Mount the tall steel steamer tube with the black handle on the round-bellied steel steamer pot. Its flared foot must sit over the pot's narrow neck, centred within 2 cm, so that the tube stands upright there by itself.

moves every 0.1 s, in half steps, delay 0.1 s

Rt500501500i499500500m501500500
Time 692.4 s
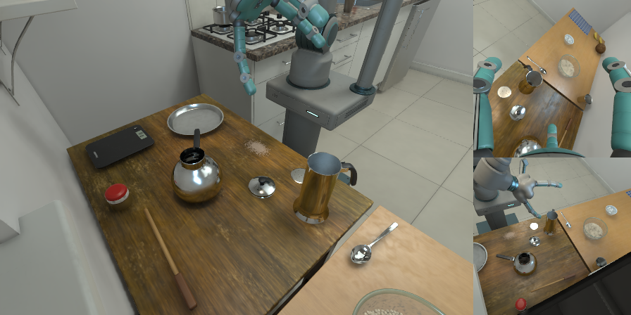C543 R525541366556563447436492424184t500394679i591553679m409553679e562476474

R507508497502500504500t500512500i490494500m510494500
R515520491505502511500
R525534483508504517500t500510499i491495499m509495499
R535546480511504524500t500507499i491495499m509495499
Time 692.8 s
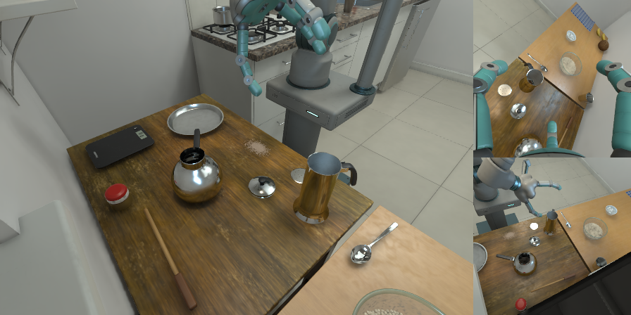C543 R528546364551569448436491424167t500407679i581547679m419547679e564476476

R540556476513506528500t500506500i490494500m510494500
R541558474513506530500t500506500i496497500m504497500
R540560476513506530500t500506500i496497500m504497500
R540560476513506530500t500501500i498499500m502499500
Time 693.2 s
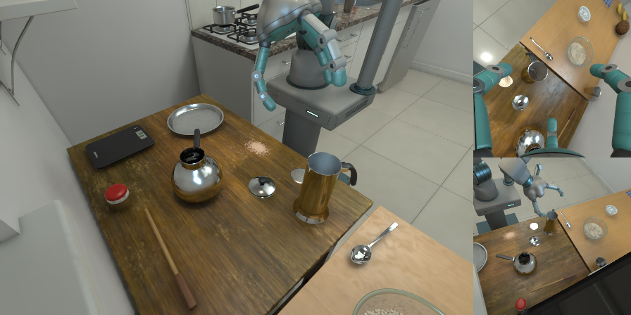C543 R536559359532583455435484425148t500415679i573542679m427542679e567476480

R540562476512506529500t500504502i486492501m514492501
R540562476512506529500t500502500i499499500m502499500
R538564479512506529500t500504500i495498500m505498500
R535564480513506528500i505503499m495503499
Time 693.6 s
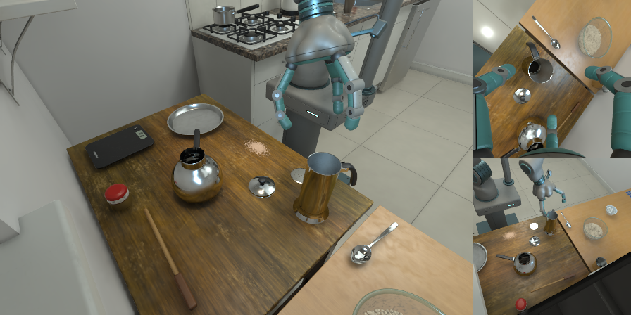C543 R544574354510592463437478426136t500419679i566538679m434538679e567477478

R528556483511504524500
R520546487507502519500
R512528493504502512500i502501500m498501500
hold
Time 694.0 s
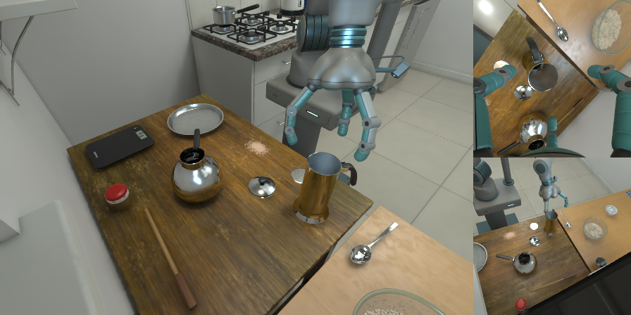C543 R549584351496595469438473426141t500420679i570540679m431540679e567478472

hold
hold
R499504502t500502500i499499500m501499500
R499522502t500504500i496498501m504498501
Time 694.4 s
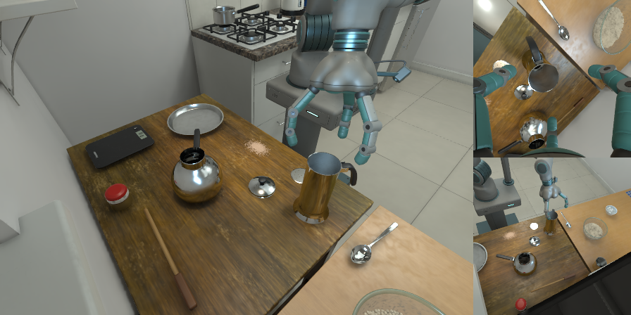C543 R548584351496595469438473426141t500420679i570540679m430540679e567478472

R502542501t500511500i487493501m513492501
R503562499t500503500i496498500m504498500
R502572501t500506499i497498499m503498499
R501568503t500497499i498498499m502499499
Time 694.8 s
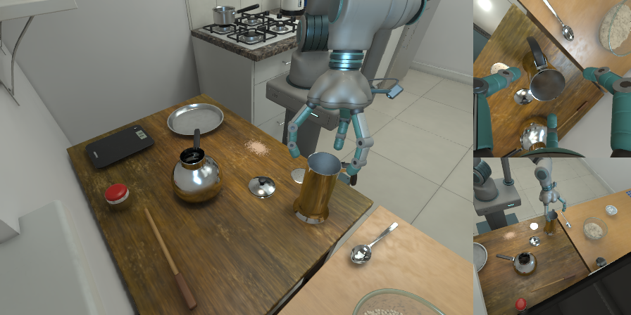C543 R549597351496595470438474426125t500427679i563536679m437536679e567479466

R500554500t500506500i485491499m515492499
R500540500t500502500i496498500m504498500
R500526500t500504500
R500514500t500502500
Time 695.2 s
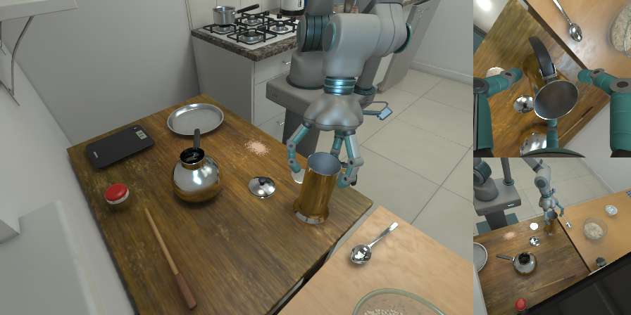C543 R549606351496595469438473426112t500431679i556532679m444532679e567481461

Rt500502500
hold
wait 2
Rt500506500i495497500m505497500
Rt500512500i490494500m510494500
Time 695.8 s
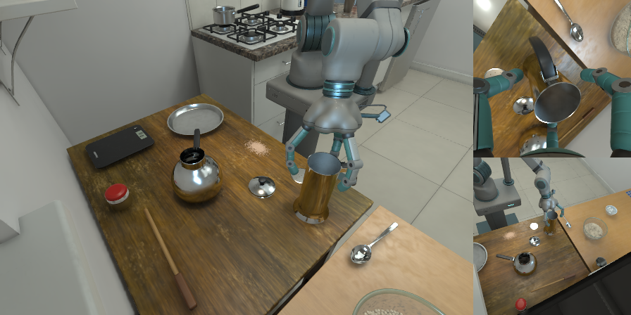C543 R549607351496595469438473426112t500434679i557533679m443533679e567481461

Rt500512500i490494500m510494500
Rt500512500i490494500m510494500
Rt500512500i490494500m510494500
Rt500512500i490494500m510494500
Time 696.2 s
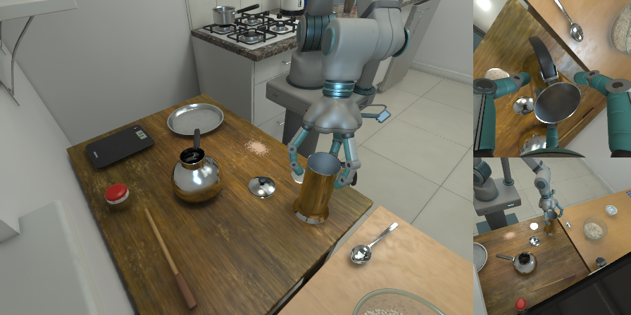C543 R549607351496595469438473426079t500452679i543525679m457525679e567481461

Rt500502499i497498499m503498499
Rt500512496i484491494m517490494
Rt500523491i470483486m531482486
Rt500530488i463480482m537478481
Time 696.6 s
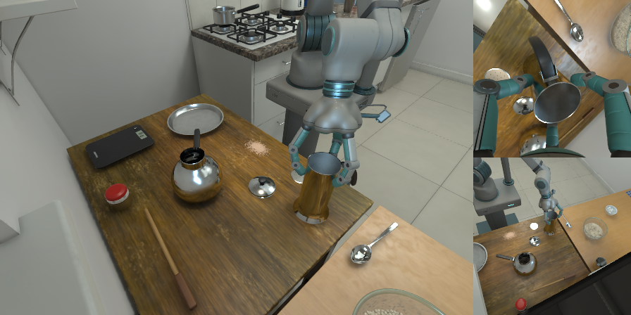C543 R549607351496595469438473426075t500453678i541523678m459524678e567481461

Ri465480483
hold
hold
R500480500
R500458500
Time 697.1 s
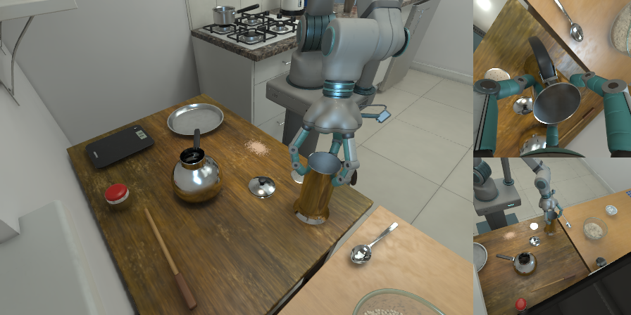C543 R549607351496595470438473426074t500454678i540523678m459524678e567480462

R500428500500502500500
R499408502500504500500
R491394499500510500500
R481394504502516501500i465482484
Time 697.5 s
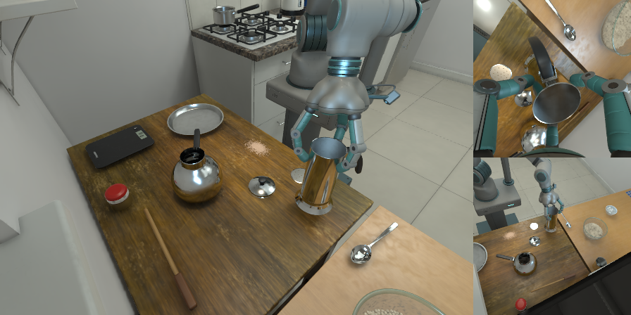C543 R548587352494595469436473428074t500454678i540522677m459524678e567478471

R462400511502520501500
R442410515501520498500
R423432519501520498500
R409450521502520501500
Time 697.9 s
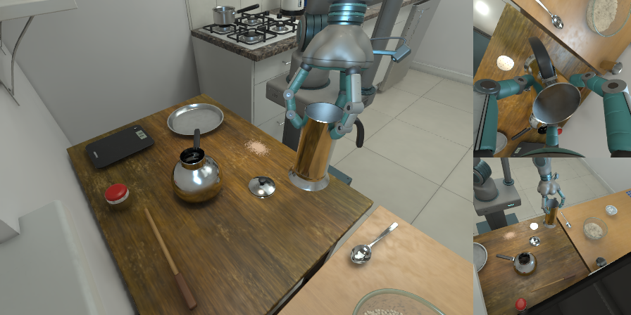C543 R536568355491595471425474439074t500454678i540523678m459524678e567477477

R400468525502520501500
R397482525502520501500
R396492527502520501500
R394490526502520501500
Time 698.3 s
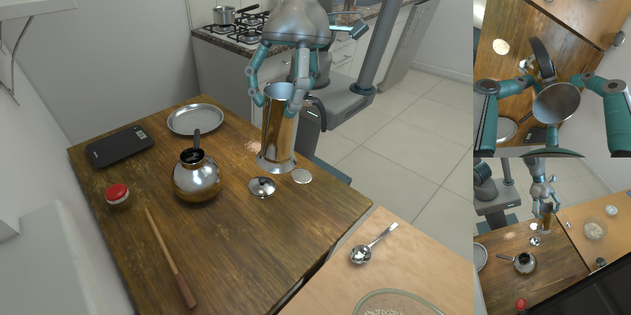C543 R516564360487596473418475449074t500454678i540523678m459524678e566476476

R394490526502522501500m536477482
R394492526501520503500
R394494526499520502500
R396496527500520500500
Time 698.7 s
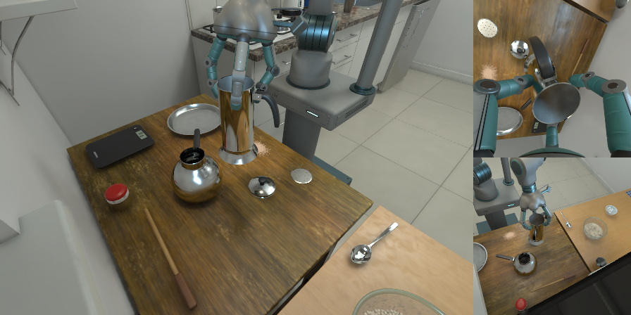C543 R492562366484596476411475462074t500454678i540523678m458524678e562477470

R400504525502520501500
R406512522501518503500
R427518519501510503500
R451516513
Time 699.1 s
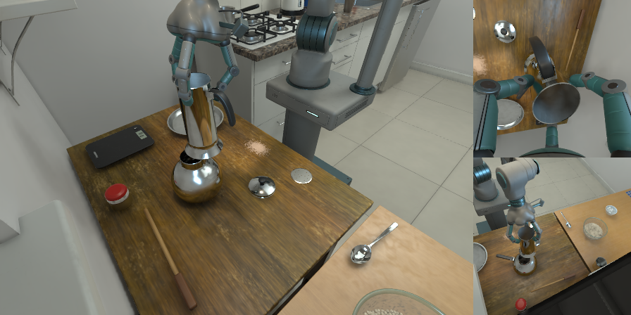C543 R471564372481596479406476474074t500454678i540523678m458523678e556478464

R475510505
hold
R500498500
hold
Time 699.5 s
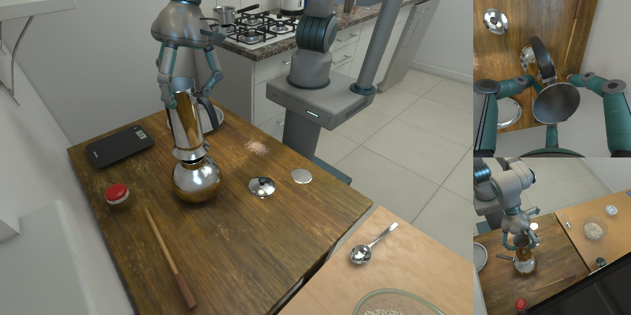C543 R466566373480596479407475474074t500454678i540523678m458523678e554479463

R500500500
R500512500
R500526500
R500532500
R502530501
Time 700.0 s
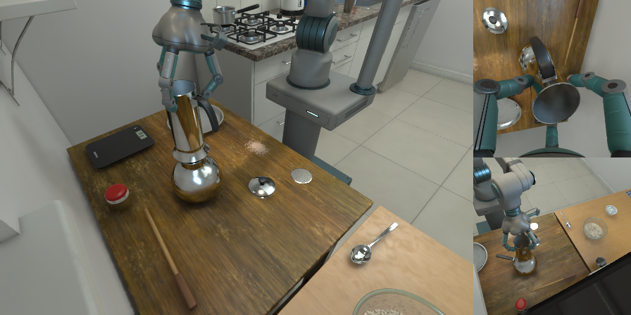C543 R466570373480596479407475474074t500454678i540523678m458523678e554479462

R500526500
R500522500
R500520500
R500516500
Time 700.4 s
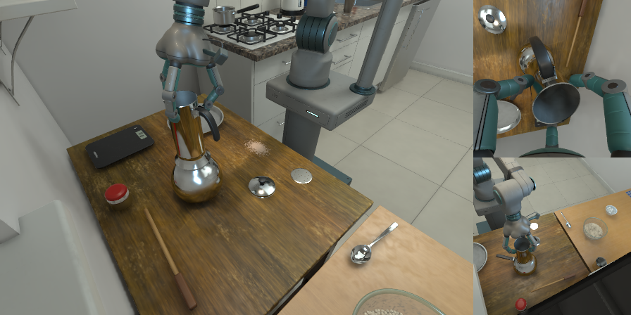C543 R466576373480596479407475474074t500454678i540523678m458523678e553480461

R502508501
hold
hold
hold
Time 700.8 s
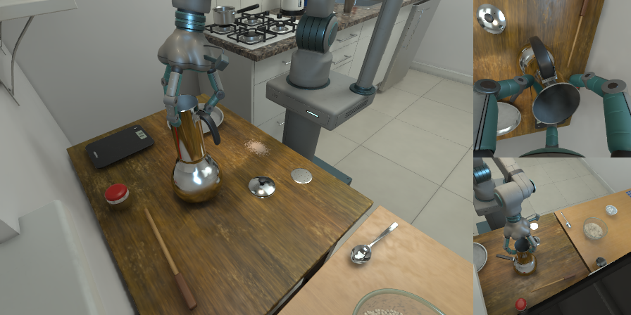C543 R466577373480596479407475474075t500454678i540523678m458524678e553480461

R500502500t500515495i482491494m519488493
Rt500500501i499500500m501500500
Rt500498500i502501500m498501500
Rt500497500i502501500m498501500
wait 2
R500490500t500488500i511506500m490506500
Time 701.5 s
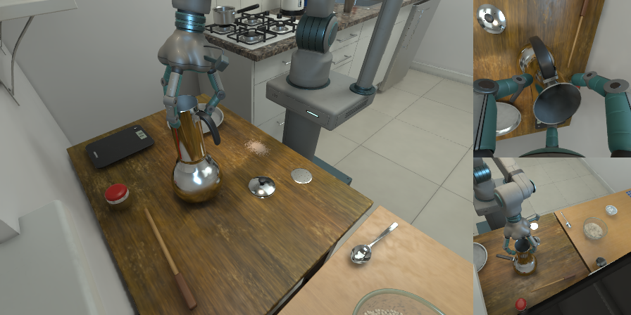C543 R466578373480596479407475474081t500450678i543525678m456525678e553480461

R500474500t500478500i523513500m482511500
R500454500
R500436500t500489500i511506500m490506500
R501418503i502501500
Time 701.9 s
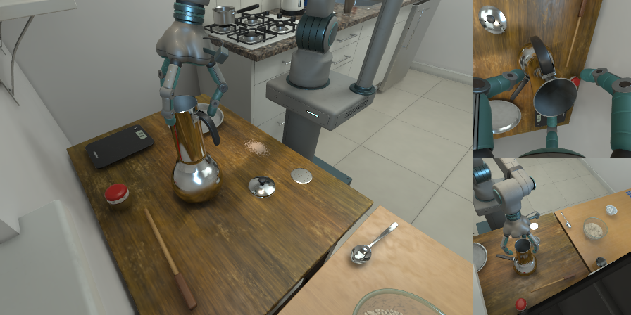C543 R466568373480596479407475474124t500429678i564537678m439535679e554479462

R506408509
R517410518
R530426531
R533444536
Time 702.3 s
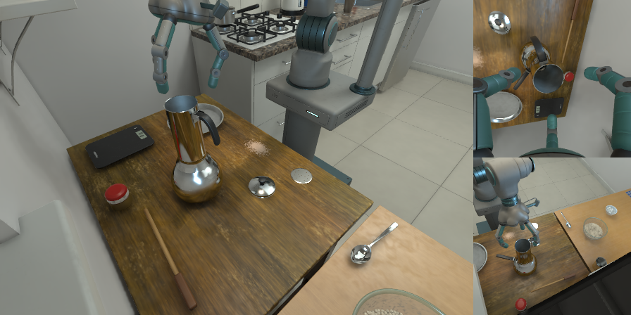C543 R469551376480596479407475474125t500428678i563537678m438536679e559477469

R531460533
R520476520
R509490508
hold
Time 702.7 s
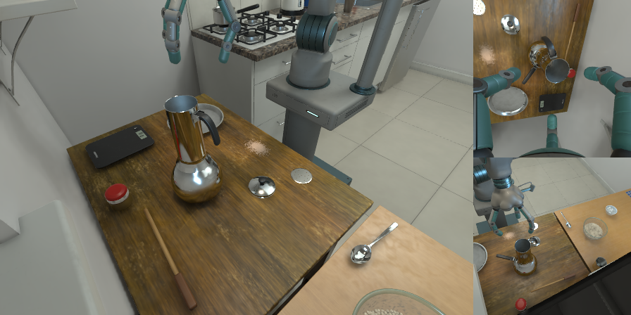C543 R474544382480596479407475475125t500428678i563537678m438536679e563476474

R500500500
hold
hold
hold
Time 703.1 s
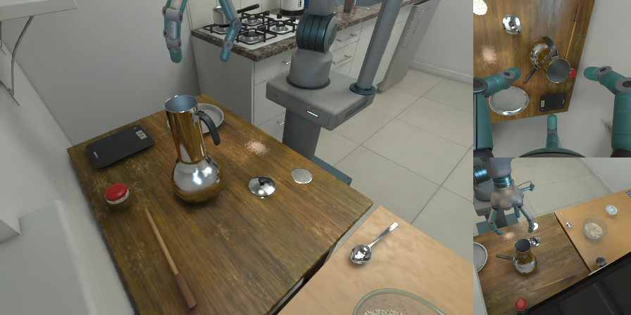C543 R475544382480596479407475474125t500428678i563537678m438536679e563476474

hold
hold
hold
hold
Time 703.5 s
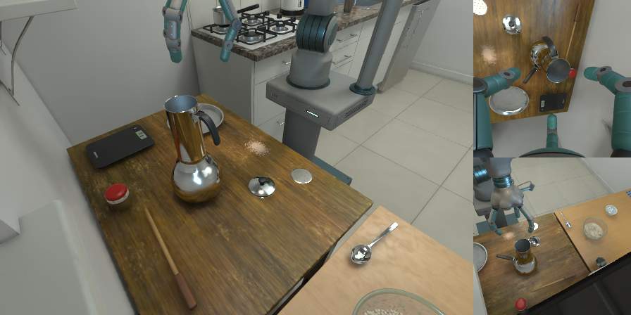C543 R474544382480596479407475474125t500428678i563537678m438536679e563476474

done
